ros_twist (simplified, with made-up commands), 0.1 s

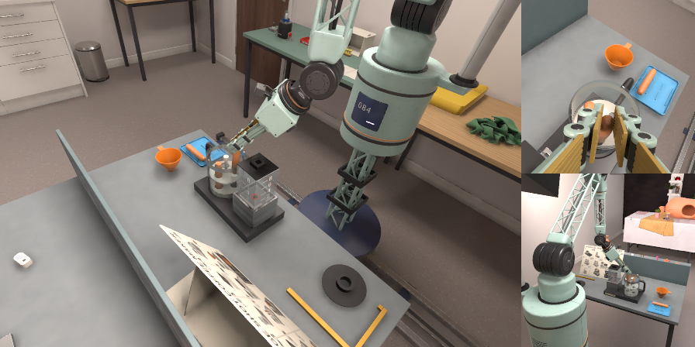R 671 -126 234, 26 -56 -78, -87 -49 6, 16. Camera 1118 428 767, -53 -52 -68, -75 66 7

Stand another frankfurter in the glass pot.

twist: {linear: {x: -0.002, y: 0.002, z: -0.032}, angular: {x: 0.00, y: 0.00, z: 0.00}}
gripper: {position: 0.016}
